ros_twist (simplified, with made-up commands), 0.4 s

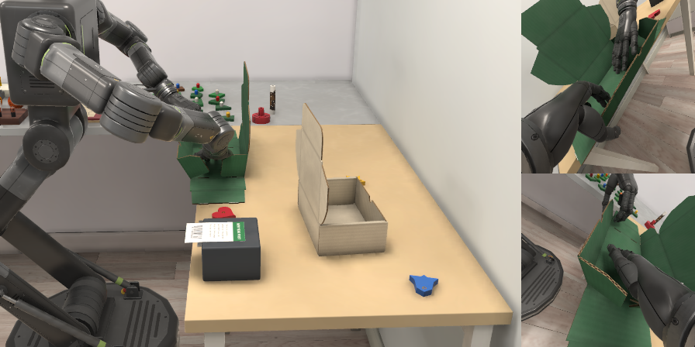R 373 -100 785, -9 6 -99, 8 100 6, 30, tips 56 104 75, 27 142 99, 5 155 100, -18 145 97, -40 123 85. L 313 133 823, 18 -15 -97, -79 57 -24, 49, tips 15 -12 125, 24 -76 125, 6 -76 125, -10 -40 65, -21 -39 59. Base. Camera 429 -1575 1455, 5 91 -40, 100 -5 1

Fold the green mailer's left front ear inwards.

right_twist: {linear: {x: 0.001, y: 0.000, z: 0.000}, angular: {x: 0.00, y: 0.00, z: 0.00}}
right_gripper: {position: 0.028}
right_thumb: {thumb_x: 0.000, thumb_y: 0.000, thumb_z: 0.000}
right_index: {index_x: 0.000, index_y: 0.000, index_z: 0.000}
right_middle: {middle_x: 0.000, middle_y: 0.000, middle_z: 0.000}
right_ring: {ring_x: 0.000, ring_y: 0.000, ring_z: 0.000}
right_little: {little_x: 0.000, little_y: 0.000, little_z: 0.000}
left_twist: {linear: {x: 0.106, y: -0.009, z: 0.030}, angular: {x: 0.00, y: 0.00, z: -0.46}}
left_gripper: {position: 0.043}
left_thumb: {thumb_x: 0.001, thumb_y: -0.013, thumb_z: 0.000}
left_index: {index_x: 0.000, index_y: 0.012, index_z: 0.000}
left_middle: {middle_x: 0.000, middle_y: 0.012, middle_z: -0.001}
left_ring: {ring_x: 0.000, ring_y: 0.000, ring_z: 0.000}
left_little: {little_x: 0.000, little_y: 0.000, little_z: 0.000}
cmd_vel: {linear: {x: 0.000, y: 0.000}, angular: {z: 0.000}}
